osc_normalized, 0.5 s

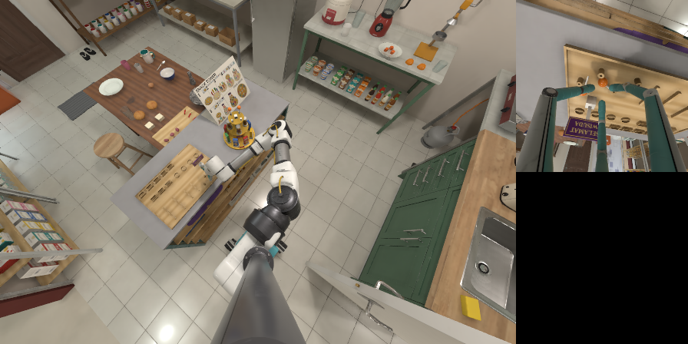R 541 -162 58, 43 7 -90, 15 98 15, 33, tips 0 -23 200, 20 12 200, -19 11 200. Base. Head -50 68. Camera 14 -52 1120, 24 -28 -93, -76 -65 0

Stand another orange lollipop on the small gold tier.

[-0.001, -0.004, -0.166, 0.000, 0.000, 0.000, 0.63, 0.000, 0.000, 0.000, 0.000, 0.000, 0.000, 0.000, 0.000, 0.000, 0.000, 0.000, 0.000, 0.000, 0.000]
